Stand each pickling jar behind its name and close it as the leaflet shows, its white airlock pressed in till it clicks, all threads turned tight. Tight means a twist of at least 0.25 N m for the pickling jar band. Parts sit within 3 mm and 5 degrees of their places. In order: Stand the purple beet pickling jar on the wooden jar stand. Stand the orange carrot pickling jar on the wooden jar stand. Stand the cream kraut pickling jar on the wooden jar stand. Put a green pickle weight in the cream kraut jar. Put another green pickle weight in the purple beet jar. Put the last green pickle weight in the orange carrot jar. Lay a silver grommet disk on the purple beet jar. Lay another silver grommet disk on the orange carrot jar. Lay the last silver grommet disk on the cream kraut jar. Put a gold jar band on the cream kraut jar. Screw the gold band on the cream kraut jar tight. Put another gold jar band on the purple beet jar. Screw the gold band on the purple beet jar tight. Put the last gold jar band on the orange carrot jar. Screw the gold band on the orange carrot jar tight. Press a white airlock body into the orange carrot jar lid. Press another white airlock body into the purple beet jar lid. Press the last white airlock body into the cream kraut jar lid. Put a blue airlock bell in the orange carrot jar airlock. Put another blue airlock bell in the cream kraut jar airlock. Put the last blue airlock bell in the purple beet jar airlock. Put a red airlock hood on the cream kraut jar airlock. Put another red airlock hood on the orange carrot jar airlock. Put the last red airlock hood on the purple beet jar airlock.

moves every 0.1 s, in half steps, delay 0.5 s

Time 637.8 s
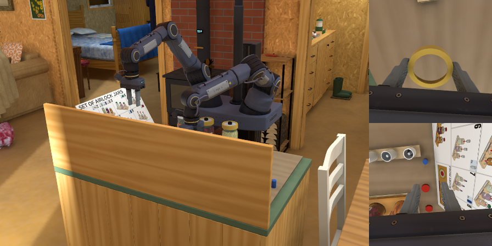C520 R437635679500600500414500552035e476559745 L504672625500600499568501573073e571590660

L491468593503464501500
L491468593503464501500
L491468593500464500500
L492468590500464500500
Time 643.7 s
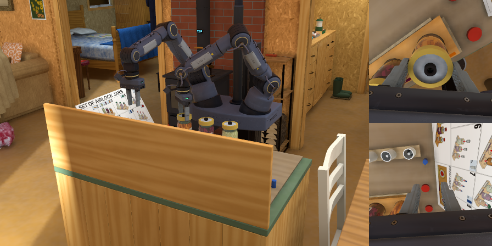C520 R437635679500600500414500551035e476559745 L494661702500600500463500593073e560561692

L503500501500602500500
L503500501500604500500
L503500501500604500500
L503500501500604500500e503528466
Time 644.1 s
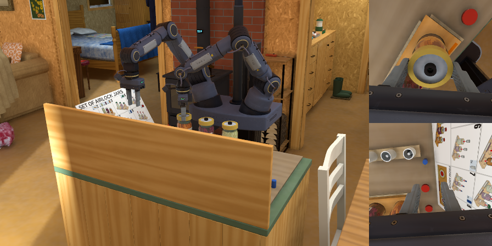C520 R437635679500600500414500551035e476559745 L494661702500600500511500599073e561563688

L502498499500602500500
L500498500500602500500
L500500500501604502500
L500500500499602503500
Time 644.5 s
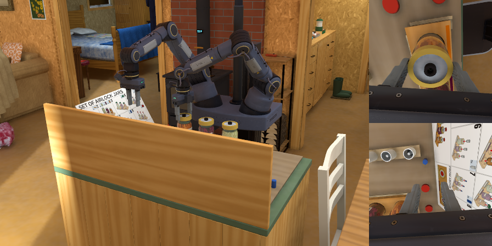C520 R437635679500600500414500551035e476559745 L494661702500600500570500572073e561568682

L500500500499602503500
L500500500501604502500e501532474
L500500500501602502500
L501500502501602502500
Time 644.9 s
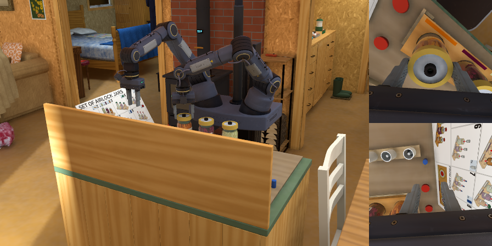C520 R437635679500600500414500551035e476559745 L494661702501600500600499494073e562573676

L499500503501594502500
L499500503501562502500
L499498503501524502500
hold
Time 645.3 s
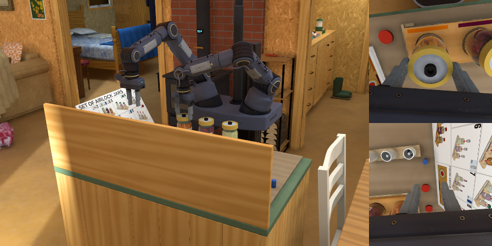C520 R437635679500600500414500551035e476559745 L494661702501600500568500427073e562579671

hold
L499498503501500502512
hold
hold
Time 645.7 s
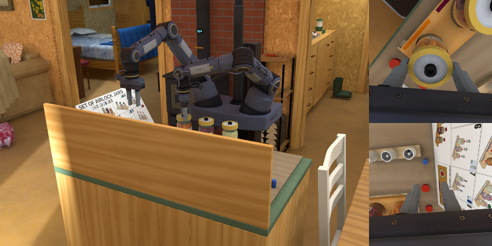C520 R437635679500600500414500551035e476559745 L494661702501600500515500401073e562583668

hold
L504500502501492502500
L504500502498454501500e502494503
L503500501498410501500
L501498502500388500500
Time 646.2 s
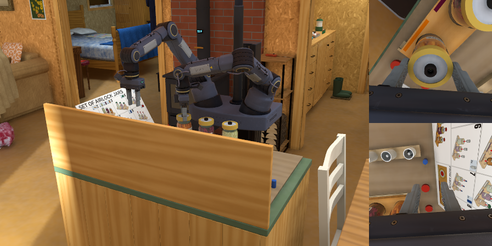C520 R437635679500600500414500551035e476559745 L494661702501600500509500400074e562583668

L503498501500388500500
L503498501500388500500
L503498501500386500500
L503498501500386500500e499478522
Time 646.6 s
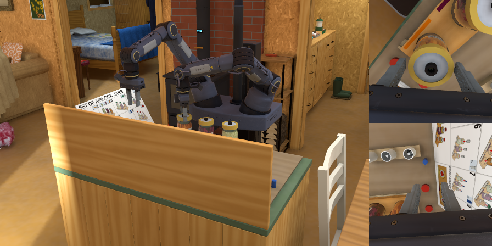C520 R437635679500600500414500552035e476559745 L494661702500600500522500403085e562583669

L501498502500386500500
L503500501500388500500
L503498501500386500500
L503498501500388500500
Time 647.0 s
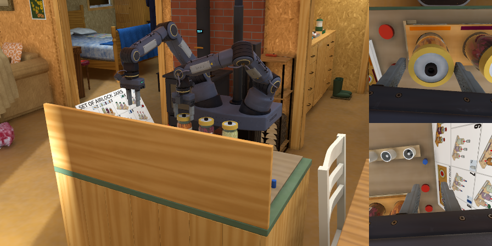C520 R437635679500600500414500551035e476559745 L494661702500600500587500450085e562576673

L503498501500386500500
L503498501500386500500e494480526
L503498501500386500500
L503498501500386500500
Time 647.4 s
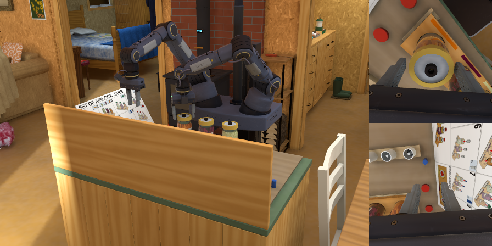C520 R437635679500600500414500551035e476560745 L494661702500600500598500520085e562571679

L503498501500388500500
L501500502500388500500
L501500502500388500500
L503498501500388500500
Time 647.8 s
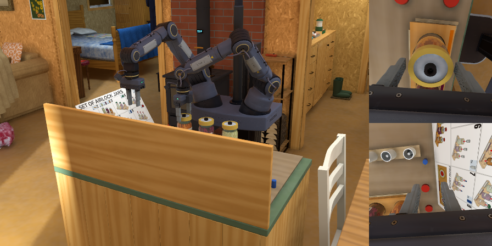C520 R437635679500600500414500551035e476559745 L494661702500600500551500586085e561565685

L503498501500388500500e495488531
L503498501500386500500
L503498501500386500500
L503498501500386500500
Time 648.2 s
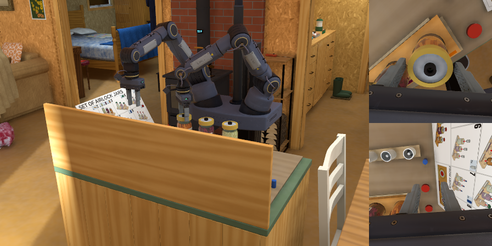C520 R437635679500600500414500551035e476559745 L494661702500600500471500596085e560561693

L504498502500388500500
L503500501500390500500
L503500501500388500500
L503498501500386500500e489498536
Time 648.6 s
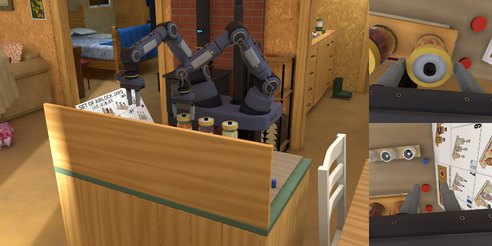C520 R437635679500600500414500551035e476559745 L494661702500600500406500534085e559558700

L503498501500394500500
L503498501500432500500
L503498501498474501500
hold
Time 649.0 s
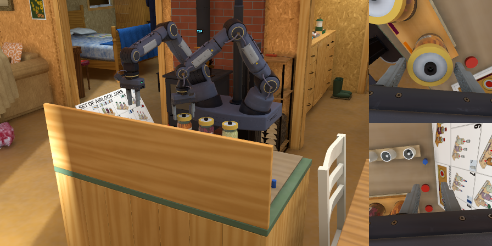C520 R437635679500600500414500551035e476559745 L494661702500600501412500453085e557556709

L503500501
L503500501500502500460
L504498500500502500460
L504498500500500500460
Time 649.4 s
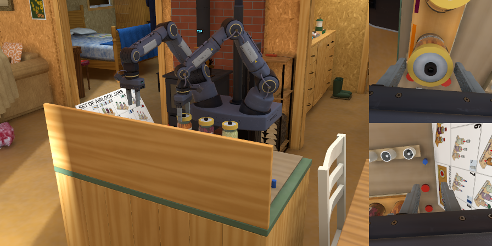C520 R437635679500600500414500551035e476559745 L494661702500600501463501407085e555555716

L504498500
L504500500500506500460
L504500500500540500490
L504504500500574500490
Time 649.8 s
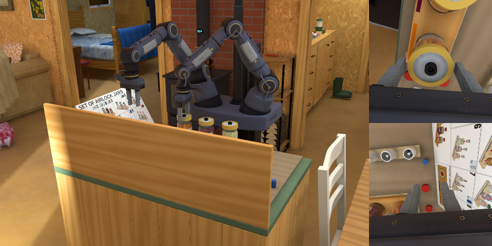C520 R437635679500600500414500551035e476559745 L494661702500600500465500406085e555555717

L503510501500592500490
L503514501500594500500
L504518500500594500500
L504518500500594500500
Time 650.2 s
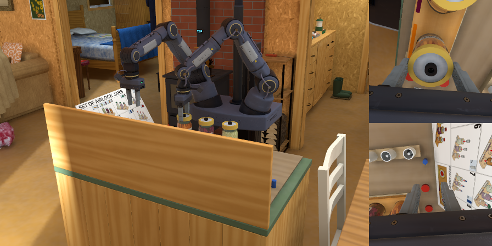C520 R437635679500600500414500551035e476559745 L494661702500600500463500407072e555555717

L504518500499594498500
L504520500499594498500
L504520500500594500500
L504520500500594500500
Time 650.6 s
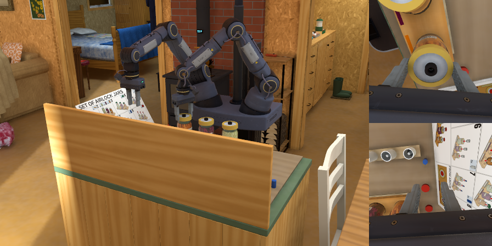C520 R437635679500600500414500551035e476559745 L494661702500600500417500444072e557555710

L503520501500596500500
L503518501500596500500
L503518501500594500500
L503520501500594500500
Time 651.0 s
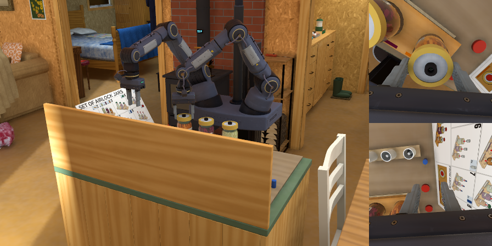C520 R437635679500600500414500551035e476560745 L494662702500600500400500509072e558557703

L503520501499594498500
L503518501499594498500
L504518500500596500500
L503520501500596500500
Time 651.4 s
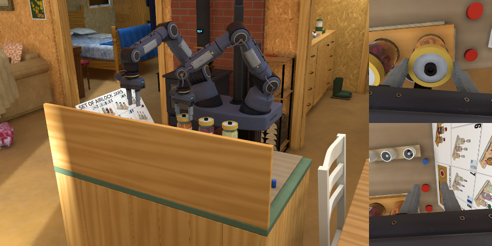C520 R437635679500600500414500551035e476560745 L494662702500600500429500571072e559559697

L503520501499594498500
L503520501499592498500
L503520501500594500500
L503520501500596500500
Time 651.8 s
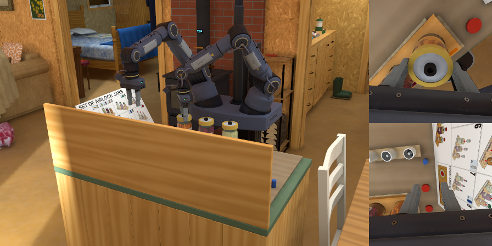C520 R437635679500600500414500551035e476560745 L494662702500600500490500599072e560562691

L503518501500596500500
L503520501500592500500
L503520501500582500500
L503518501500568500500
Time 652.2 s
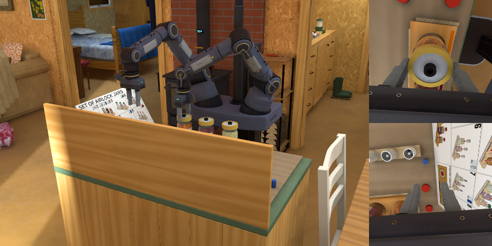C520 R437635679500600500414500551035e476560745 L494662702500600500555500583072e561566685

L503518501500564500500
L503520501500560500500
L503520501500560500500
L503520501500562500500
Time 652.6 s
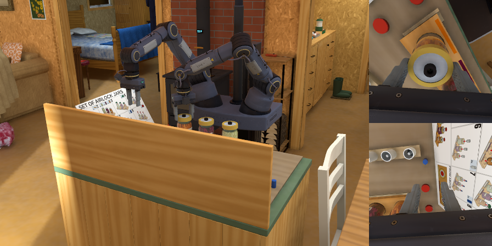C520 R437635679500600500414500551035e476560745 L494662702500600500593500536072e562570679

L503520501500562500500
L503520501500562500500
L503520501500562500500
L504520500500560500500
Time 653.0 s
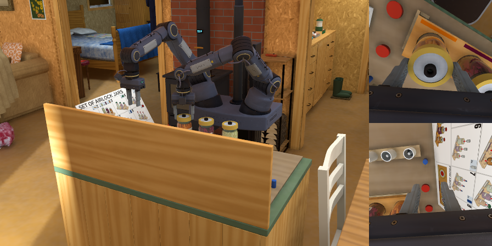C520 R437635679500600500414500551035e476560745 L494662702500600500598500482072e562573676

L501500502500478500500
hold
hold
L504500500
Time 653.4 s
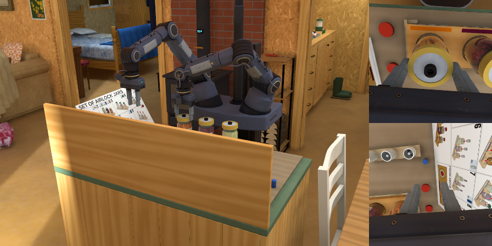C520 R437635679500600500414500551035e476560745 L494662702500600500584500446072e562576674

hold
L504498500
L504494500
L504492500
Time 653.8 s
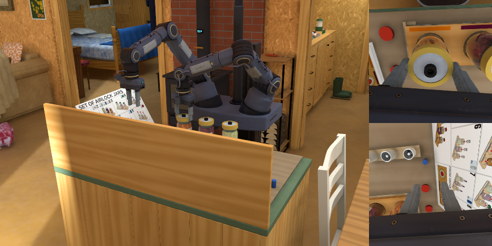C520 R437635679500600500414500552035e476560745 L494662702500600501580500440072e562576674

L504492502
L502494503
L502498503
L501500502
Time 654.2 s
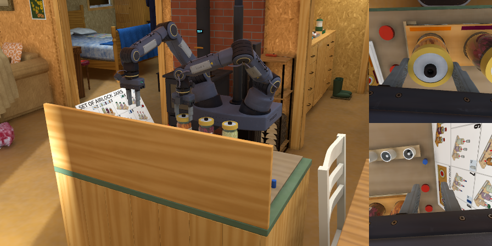C520 R437635679500600500414500551035e476559745 L494662702500600501580501440072e562575674

hold
hold
R503500501500500500514 L503500501500500500520
hold
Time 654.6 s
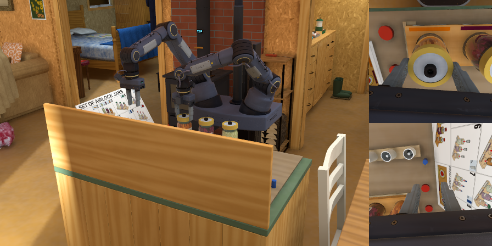C520 R437635679500600500414500551035e476559745 L494662702500600500580500440072e562575674

hold
hold
hold
hold
R507514492 L504486502
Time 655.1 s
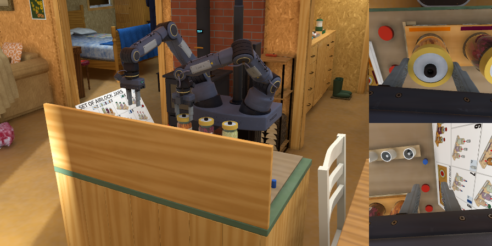C520 R437635679500600500414500551035e476559745 L494662702500600500580500440073e562575674

R514542476 L504464502
R524570461 L508444498500496500500
R529584454 L520434491500490500500
R530590451 L537444481500482500500
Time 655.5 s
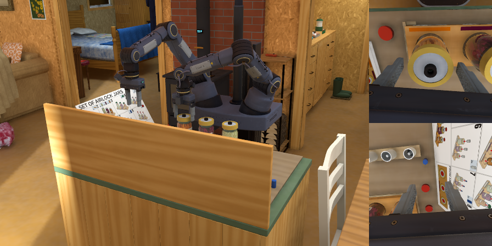C520 R437635679500600500414500551049e476559745 L494662702500600500580500440092e562575674

R529592449 L557466470500472500500e564474491
R524582457 L570490462500464500500
R518568471 L576500459500462500500
R509542488 L573502463500464500500
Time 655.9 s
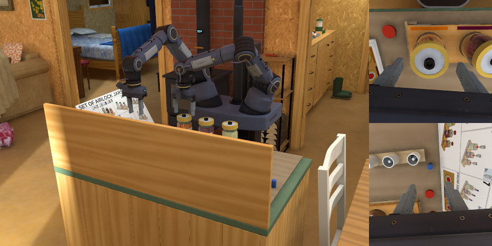C520 R440646673500600500414500551049e476563740 L495654702500600500581500442092e564572675

R503520498 L575502462500462500500
L575500462500462500500
L574500460499464498500
L574502460499464498500
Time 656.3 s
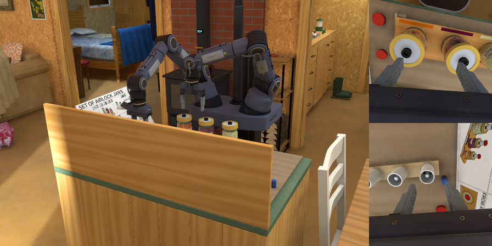C520 R445664663500600501414500551049e475573729 L507648695500600500592501461092e577566674

L573502463502464499500
L573502463500462500500
L575502462499462498500
L572502461500462500500
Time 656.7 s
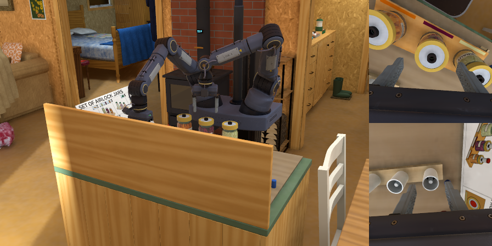C520 R446668662500600500414500551049e475576726 L523649686499600500599501488092e593560676

L574500460500462500500
L573500463500464500500
L574502460499464498500
L572502461499464498500
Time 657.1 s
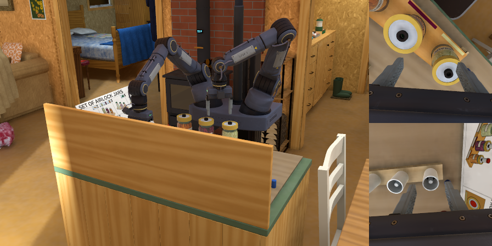C520 R446668662500600500414500551049e475576726 L538649678499600500599501515092e607556682

L572502461500462500500
L573500463500462500500
L575500462499462498500
L570500462499464498500
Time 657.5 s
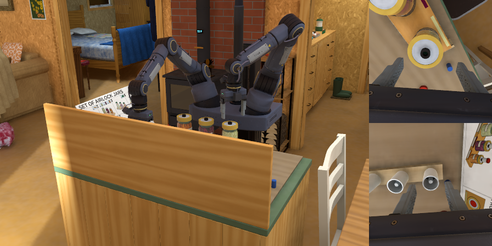C520 R446668662500600500414500551049e475576726 L554650669499600500591501542092e618552690

L570502462500464500500
L572504461500462500500
L575506462500462500500
L564516468499464498500
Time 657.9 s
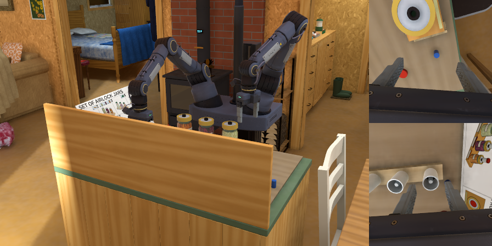C520 R446668662500600500414500551049e475576726 L567650662499600500578500563092e623550698

L547534478499466498500
L524536489499476498500
L510520497500488500500
L503504501
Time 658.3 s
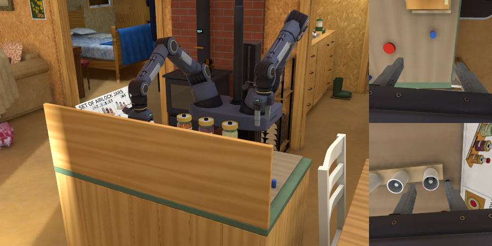C520 R446668662500600500414500551049e475576726 L584651652500600500555500583092e626549702

hold
hold
L499498503
hold
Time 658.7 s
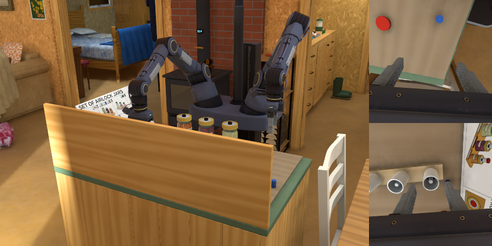C520 R446668662500600500414500551049e475576726 L593657647500600500537500593092e627550700

L498498504
hold
L498498504
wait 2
R501522502
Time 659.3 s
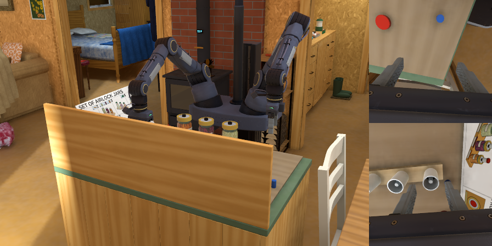C520 R446668662500600500414500551049e475576726 L593657647500600500536500593092e627550699

R501544502
R501554502 L501498502
R501546502
R501526502
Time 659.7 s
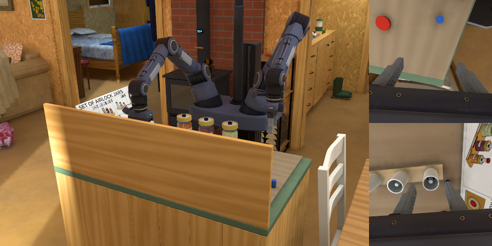C520 R446668662500600500414500551049e475576726 L593657648500600500536500593092e627550699

R499508503
hold
hold
R501498502500500500460
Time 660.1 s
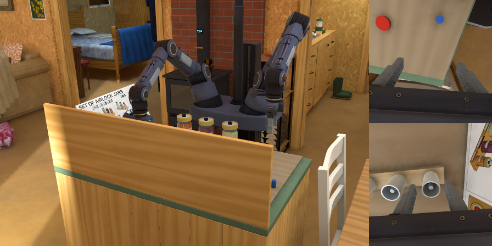C520 R446676662500600500414500551049e474579724 L593657648500600500536500593092e627550699

R501498502500500500460
R501498502500500500460
R499498503498500501460
R499500503498500501468
hold
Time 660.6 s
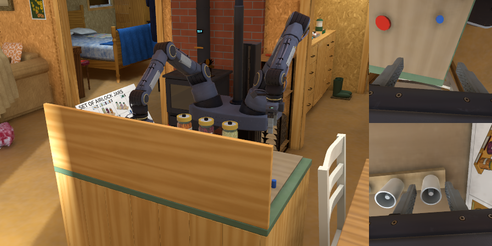C520 R446680662500600500414500551049e474581723 L593657648500600500536500593092e627550699

R501496502
R501476502
R503452505
R517438518
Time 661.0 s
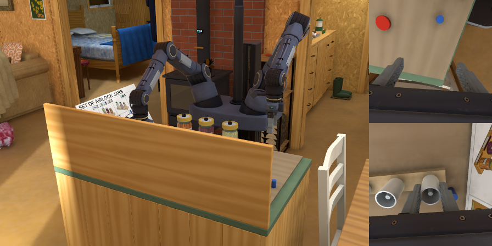C520 R446679662500600500414500551031e474581723 L593657648500600500536500593092e627550699

R537436532
R554440545
R564444556
R569448560
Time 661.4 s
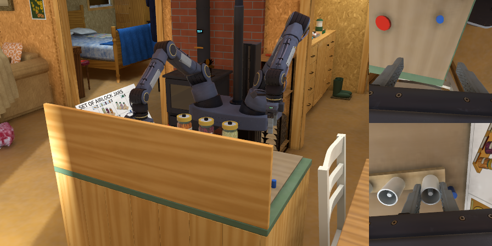C520 R446676661500600500414500551031e474580724 L593657647500600500536500593092e627550699

R569448560
R569448560503500501500
R569446560
R570446561
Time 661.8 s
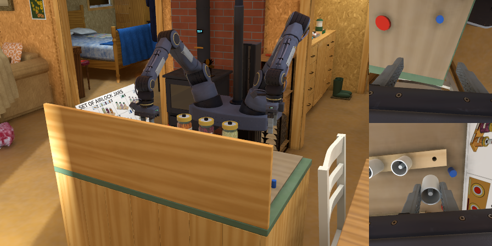C520 R454664669500600499414500552031e478568731 L593657648500600500536500593092e627550699

R567448561
R570448561
R569450560
R569460560
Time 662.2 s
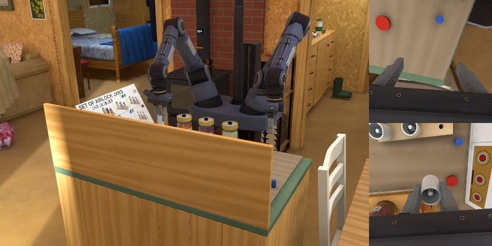C520 R467654679499600499414500551031e485555744 L593657648500600500536500593092e627550699

R564476556
R542506538
R519530517
R505528504
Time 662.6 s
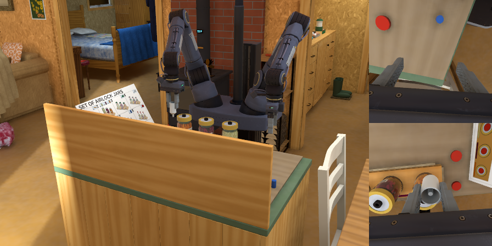C520 R483642693499600500414499552031e491547760 L593657648500600500536500593092e627550699

hold
hold
hold
R499502503
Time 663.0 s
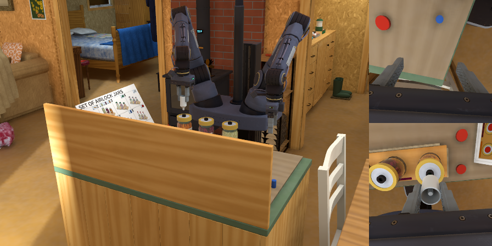C520 R494639702499600500414499551031e493543771 L593657648500600500536500593092e627550699

R498506501
R497510499
R498510501
R501510502
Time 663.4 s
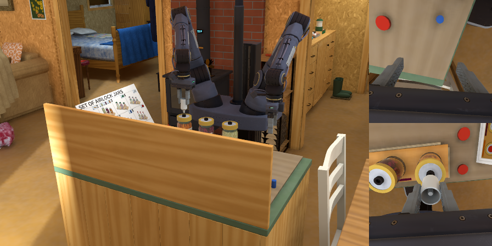C520 R495642703499600500414499552031e493544770 L593657648500600500536500593092e627550699

R501510502
R499510503
R499512503
R499512503
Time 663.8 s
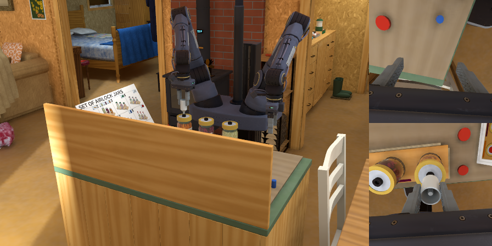C520 R494644702499600500414499552031e493544769 L593657648500600500536500593092e627550699

R499510503
R499510503
R499510503
R499514503
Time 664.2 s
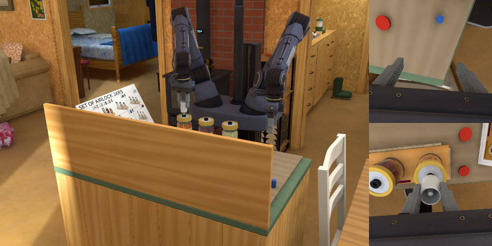C520 R494646702500600500414499551031e493544767 L593657648500600500536500593092e627550699

R499520503
R499522503
R499498503
hold
